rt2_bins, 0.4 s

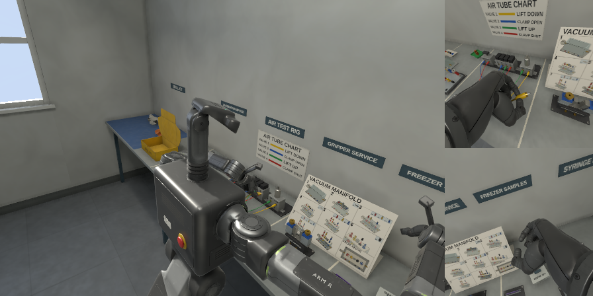R 514 -445 370, 39 67 -64, 87 -49 1, 8, tips 17 31 106, 18 64 108, 6 43 74, -10 41 66, -21 39 59. L 390 111 231, 25 -39 -88, -75 -65 8, 1, tips 18 -35 106, 19 -56 108, 7 -46 62, -11 -43 55, -23 -42 50. Base. Camera -355 -566 924, 56 72 -41, 80 -60 3

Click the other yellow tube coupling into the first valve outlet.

0 128 127 128 128 128 128 235 128 128 128 128 128 128 128 128 128 128 128 128 128 128 128 128 128 128 129 128 128 255 128 128 128 128 128 128 128 128 128 128 128 128 128 128 128 126 173 127
